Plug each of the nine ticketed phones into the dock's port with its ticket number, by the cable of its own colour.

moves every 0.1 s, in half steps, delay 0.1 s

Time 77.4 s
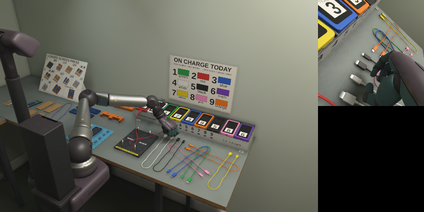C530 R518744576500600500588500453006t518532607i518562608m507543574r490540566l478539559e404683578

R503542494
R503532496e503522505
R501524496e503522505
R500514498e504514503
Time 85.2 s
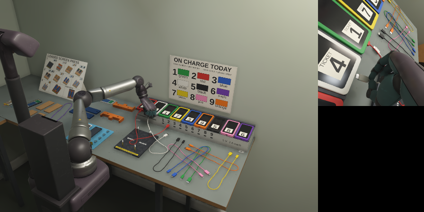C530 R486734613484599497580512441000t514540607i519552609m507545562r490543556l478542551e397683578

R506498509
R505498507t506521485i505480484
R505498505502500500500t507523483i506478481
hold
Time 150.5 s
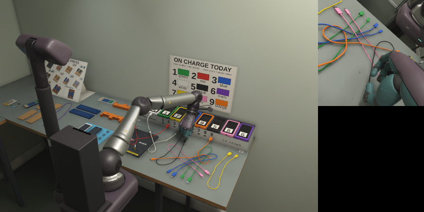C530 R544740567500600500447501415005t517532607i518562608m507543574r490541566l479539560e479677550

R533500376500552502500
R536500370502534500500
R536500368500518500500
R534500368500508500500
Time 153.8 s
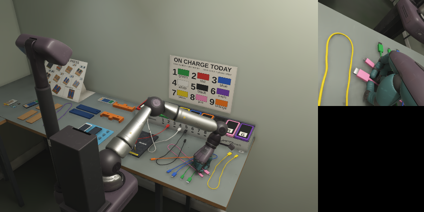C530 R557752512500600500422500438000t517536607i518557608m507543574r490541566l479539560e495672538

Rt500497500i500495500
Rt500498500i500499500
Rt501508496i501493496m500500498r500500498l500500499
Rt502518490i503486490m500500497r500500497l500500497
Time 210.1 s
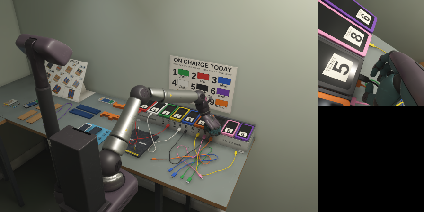C530 R575733566492600506579510439006t518532606i518562608m506543574r490541565l478539559e478657540

R490472488491458482500
R477468471494444487500
R465472455497434493500
R457484447500428498500
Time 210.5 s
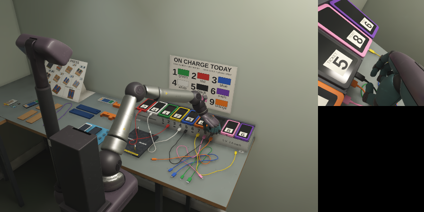C530 R573729563499600500592501460006t518532607i518562608m506543574r490541565l478539559e469647535

R455494447500424498500
R455500447500424500500
R455500447500424500500
R455498447500424500500
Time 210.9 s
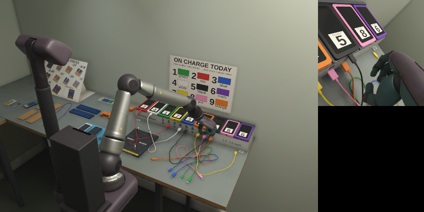C530 R566728555500600500600500503006t518532607i518562608m506543574r490541566l478539559e468632518

R455496447502426500500
R456496449502428498500e535458362
R458496452502430498500e533470372
R460496452500430500500e529482385
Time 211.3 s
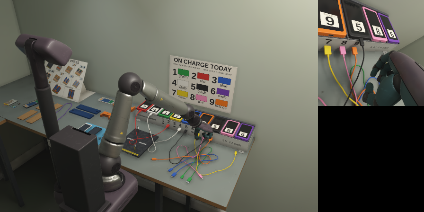C530 R558728546500600500589500545006t518532607i518562608m506543574r490541566l478539559e473623495

R460496452500430500500e525490395
R458496452502428500500e524496403
R456496451502424500500
R454498449502424500500
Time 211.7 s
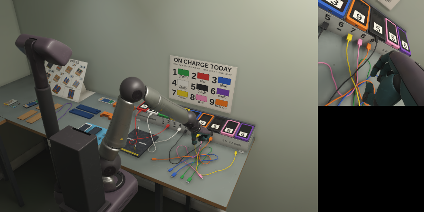C530 R551728538501600499564500577006t518532607i518562608m506543574r490541566l478539559e476622478

R454498449502422502500
R454498449502424502500
R454498449502422502500
R452500449502424502500
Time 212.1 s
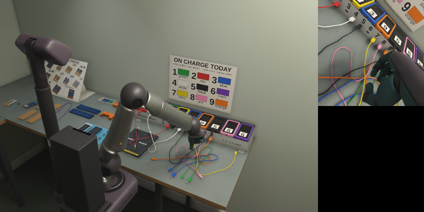C530 R543728529501600499524500597006t518532607i518562608m506543574r490541566l478539559e478622469

R452500449501424504500
R452500449501424504500
R452500449499422504500
R452500449500422502500
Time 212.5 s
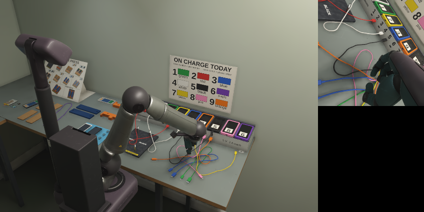C530 R535728521501600500480500598006t518532607i518562608m506543574r490541566l478539559e481624465

R454502449499424504500
R458510452499430504500
R465522459499438504500
R470544466500452502500
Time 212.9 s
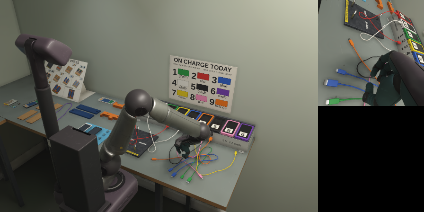C530 R529729514501600500444500583006t518532607i518562608m506543574r490541566l478539559e483625463

R474560473500468502500
R481568480500480502500
R486562485500488502500
R491542492
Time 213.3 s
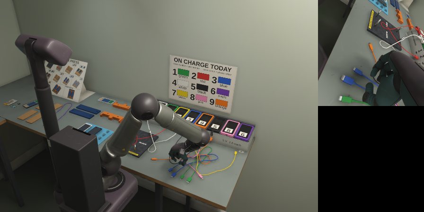C530 R524737509500600501427500568006t518532607i518562608m506543574r490541566l478539559e489628461

hold
hold
hold
hold
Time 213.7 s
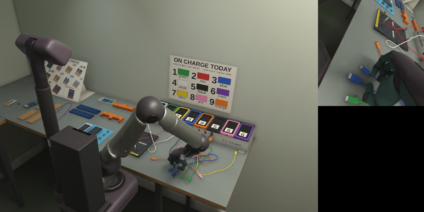C530 R523743508500600500425499566006t518532607i518562608m506543574r490541566l478539559e492630461

hold
R498516500498496498500
R498534500498492498500
R498544500
R500542498500496500500
R498532500
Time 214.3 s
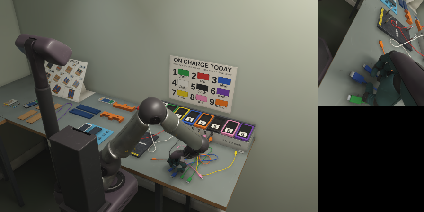C530 R523748508500600500423500563006t518532607i518562608m506543574r490541566l478539559e497633461

R498522500
R498512500
hold
Rt500505500i500496501
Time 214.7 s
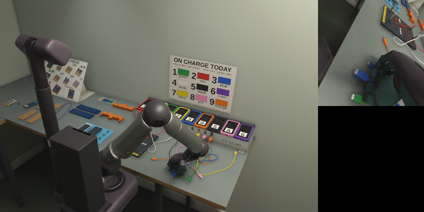C530 R523751508500600500422500563006t518532607i518561607m506543574r490541566l478539559e498635461

hold
hold
Ri501495500
Rt500501500
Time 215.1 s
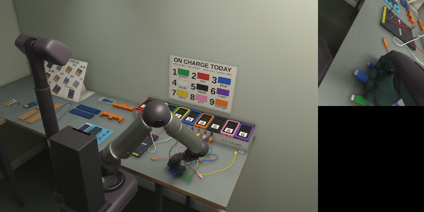C530 R523751508499600501422499563000t518537607i518560608m506543574r490541566l478539559e498635461

Rt500501500i501495500
Rt500502500i501495500
Rt500502500i501495500
Rt500503500i500495500
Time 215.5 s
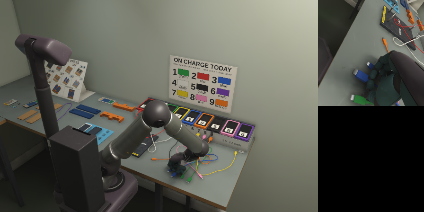C530 R523751508500600500422499563000t518538607i519554607m506544574r490541566l478539559e498635461

Rt500504500
Rt501507495i501494496m500500499r500500499
Rt502516489i503485489m500500497r500500497l501501498
Rt504523483i505479483
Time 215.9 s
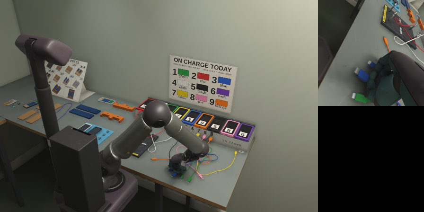C530 R523752508500600500422500563000t518539607i519553608m506544573r490541564l479539559e499635461

Rm500500497r500500497l501501497
Rm500500497r500500497
Rm500500497l500500498
Rm500500497r500500497l500500498
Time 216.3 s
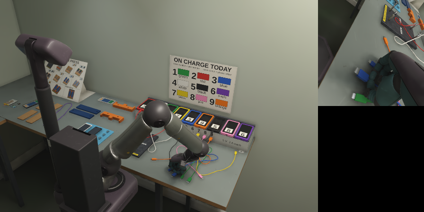C530 R523752508500600500422500563000t518539607i519553608m506544569r490541561l479540555e499635461

hold
Rm500500497r500501497l500501498
R498494500
R498478502m500500497r500501498l500501498
R497452504
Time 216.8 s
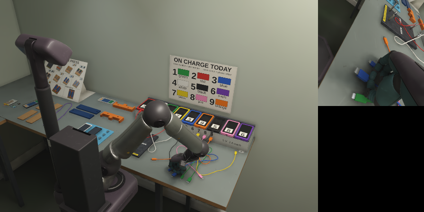C530 R523752508500600500422500563000t518539607i519553608m506544565r490541558l478541553e498635461

R496424509t503520486i504481486m500501498r500501499l500501498
R496404520t503518487i504483487r499501499
R496392534500502500500t502515490i503485490m500501499
R493404560500506500500t502516489r500501499
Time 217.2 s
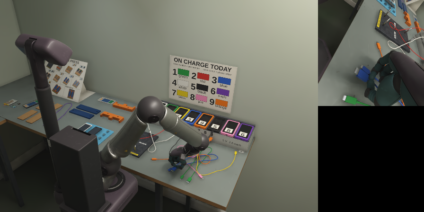C530 R523741510500600500422500563000t518539607i519553608m506545563r490542556l478542551e492630462

R492434590500514500500t503518488i504483488
R489464614500526500500t503520486i504481486
R490486622502540500500t502517489i503484489
R490494620502552500500t502513492i503488492m500500499
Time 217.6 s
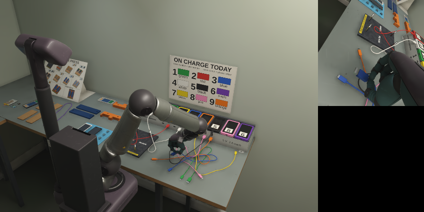C530 R522728523501600500427501568000t518539607i519553609m506545562r490543556l478542550e486626466

R491498614502564500500t502516490i503486490
R491500604502570498500t503518488i504484488
R494500590502574498500t503520486i504482486m500500501
R494500576502574498500t504522484i505480484
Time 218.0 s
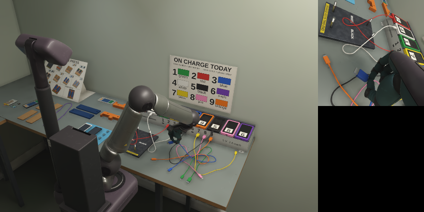C530 R521728545500600500459500591000t518539607i519553609m506545562r490543556l478542550e483624473

R494498564502576498500t504524482i505479482
R496500558503576496500
R494500554503576496500
R495500550500574498500
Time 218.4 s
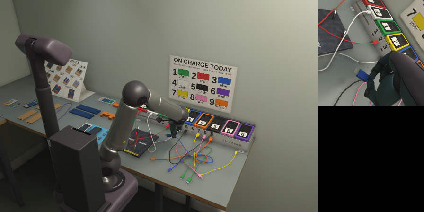C530 R520728557501600500501500600000t518539607i519553609m506545563r490543556l478542550e476621478

R496500546500572498500
R496498542500568498500e448492552
R498498536501560496500e448494550
R497496530501554496500e446496551
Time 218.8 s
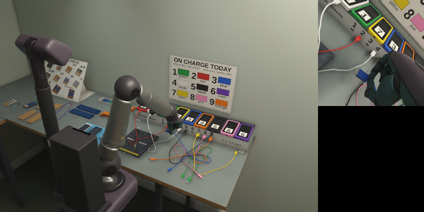C530 R520728564501600499537501593000t518539607i519553609m506545563r490543556l478542550e469620484

R498498524500550498500e443498555
R498498522502548498500e439502556
R498498520500550498500e439506558
R498498520500552498500e438510560
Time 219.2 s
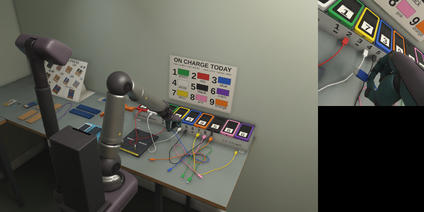C530 R519728569501600499566500575000t518539607i519553609m506545563r490543556l478542550e458620496

R498498524500560498500e435514567
R497496528500568498500
R497496530500574498500
R496496532498576498500
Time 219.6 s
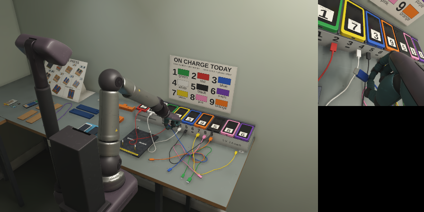C530 R519728573501600498585500553000t518539607i519553609m506545563r490543556l478542550e450622504

R496498532498576498500
R496500532498574498500
R494502531500574498500
R495510530500572500500
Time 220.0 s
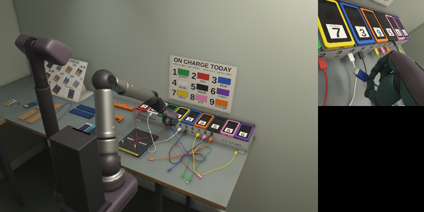C530 R518728579501600497600499506000t518539607i519553609m506545563r490543556l478542550e439631521

R495526528500564500500
R496546522498552502500
R499564518498540500500
R499572514500532500500
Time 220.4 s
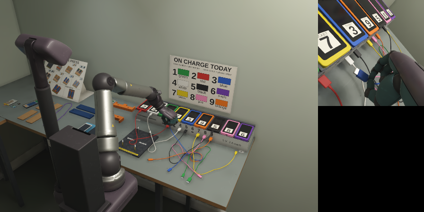C530 R517731584501600497596498473000t518539607i519553609m506545563r490543556l478542550e438638531

R498572510500528500500t503521485i504480485
R499562506500522502500t502517488i503484488m500501499
R499540504t502513492i503488492r499501499
R500518500500506500500i502488492m500500499
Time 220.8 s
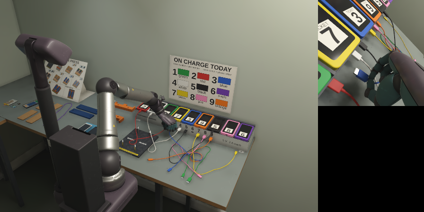C530 R517745586500600496589498455000t518539607i519553609m506546562r490543555l478542550e439649542

Rm500499500
hold
Rm500500501r500499500
hold
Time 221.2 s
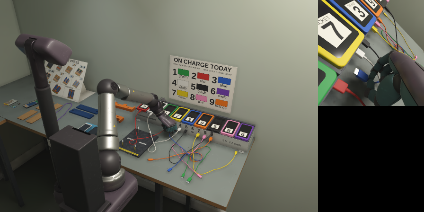C530 R517746586500600496589498454000t518539607i519553609m506545562r490543555l478542550e439650542

hold
R503496505496504499500
R509494516488508500500
R512494523484510499500
R514494523484510499500
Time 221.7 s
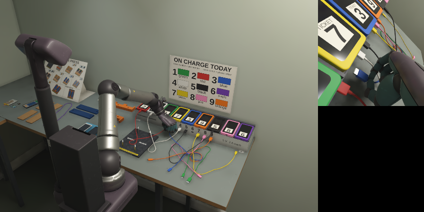C530 R518745589500600491587495451000t518539607i519553609m506545562r490543555l478542550e441654545

R511496518488508498500
R509496516
R508498514498502500500
R508498512
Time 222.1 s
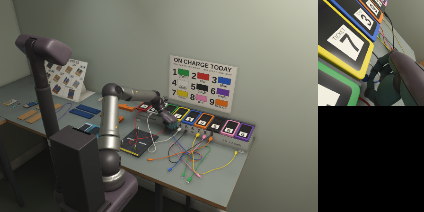C530 R520745592500599485585492448000t518539607i519553609m506545562r490543555l478542550e443659548

R506498509
Rt502515490i503486490
Rt503517489i503484488
Rt504520487i504482486
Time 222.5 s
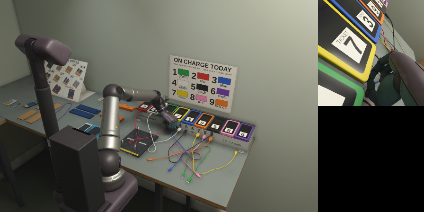C530 R520745592500599485585492448000t516539607i519553609m506545562r490543555l478542550e444660549

Rt505522485i505480484
Rt505523482i506478481
R503496505t505524482
R504494509
R508494514
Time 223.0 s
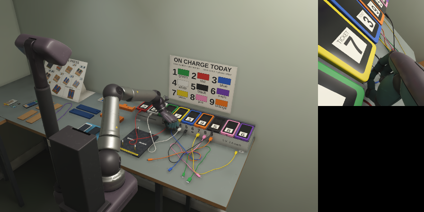C530 R520745592500599485585492448000t516540608i519553609m506545562r490543555l478542550e444660549

R509494518
R511496520
hold
R506496509
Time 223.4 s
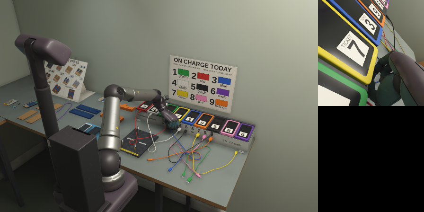C530 R521745594500599484585492448000t515540608i519553610m506545562r490543555l478542550e446661550

R504496503
R500498498
hold
hold
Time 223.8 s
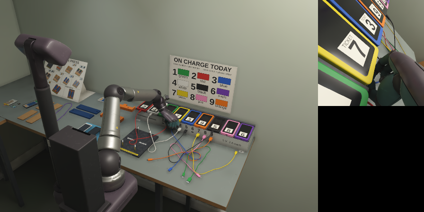C530 R521745594500599485585492448000t515540608i519553610m506545562r490543555l478542550e445661550

hold
Ri506477481
R502498498t505520485i505481484m500499502r500500502l500499501
Rt503507494i502493492m500498504r500498506l501497503
Rt502495498i500505497m500497507r501497506l501498504
Rt502492500i499508499m500499506r500499505l501499507
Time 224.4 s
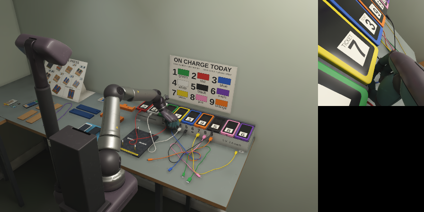C530 R521745594500599485585492448000t516540607i519554609m506543565r490541559l478540553e445660549

Rt502491501i499509500m500500504r500500502
Rt501492501m500500502r500500502l500500504
Rt501495500i500501500m500500502r500500502
Rm500501504r500500502
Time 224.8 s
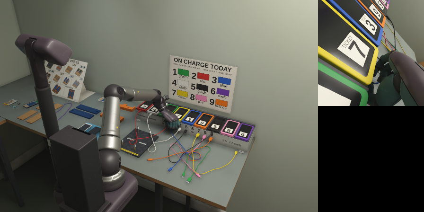C530 R521744594500599485585492448006t517531607i518563608m506543571r490541563l479539558e445660549

Rt501499499r500500502
Rt501500499
Rt501501499r500500501
hold
R500494498508498501500t501502500
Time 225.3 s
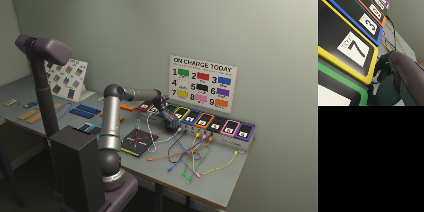C530 R521744594500599485585492448008t518530605i518562608m506544574r490540566l478539559e445660549

R501484496518494501500
R505462493524492500500t500501501
R510438490522492500500
R530422479516496501500
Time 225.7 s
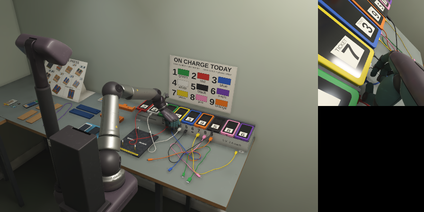C530 R521741594500600495587497450006t518532606i518562608m506544575r490540566l478539559e444655546

R551418467
R578436451
R594462440
R608486432
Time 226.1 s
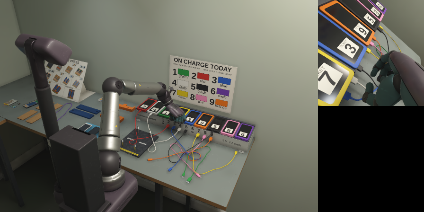C530 R530729589500600500587500451006t518532606i518562608m506544575r490540566l478539559e446647540

R612496429
R613498427
R613498427
R613498427
